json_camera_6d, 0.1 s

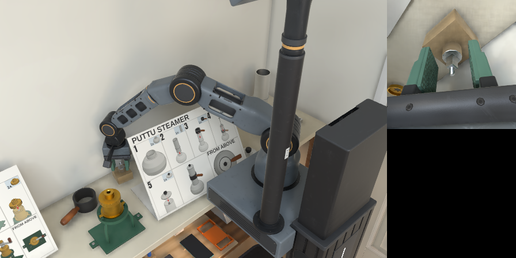R -273 135 1454, 3 80 60, -100 4 0, 42. Base. Camera 1040, -2 -80 -60
{"arm": {"position": [-0.273, 0.135, 1.454], "rotation": [0.028, 0.594, -0.804, -0.999, 0.042, -0.004], "gripper": 0.042}, "base": [0.000, 0.000, 0.000]}

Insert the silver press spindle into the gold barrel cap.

{"arm": {"position": [-0.272, 0.146, 1.464], "rotation": [0.028, 0.595, -0.803, -0.999, 0.040, -0.005], "gripper": 0.042}, "base": [0.000, 0.000, 0.000]}
